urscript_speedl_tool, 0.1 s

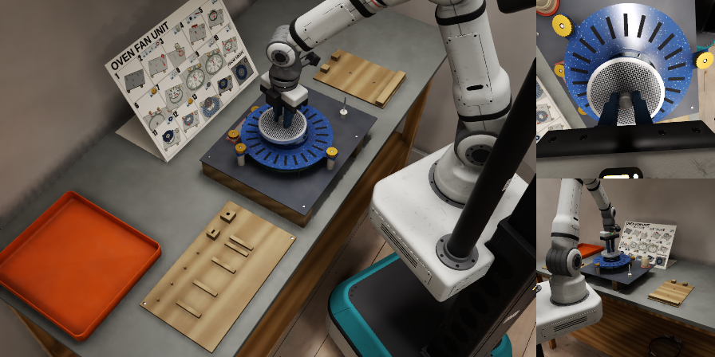R 37 1003 964, 0 100 0, 70 0 -72, 21. Base. Camera 1170, 0 79 61, 100 0 0

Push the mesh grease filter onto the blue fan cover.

speedl(in_tool([0.021, 0.002, 0.003, 0.00, 0.00, 0.00]), a=5)
rq_move(255)
set_base([0.000, 0.000, 0.00])
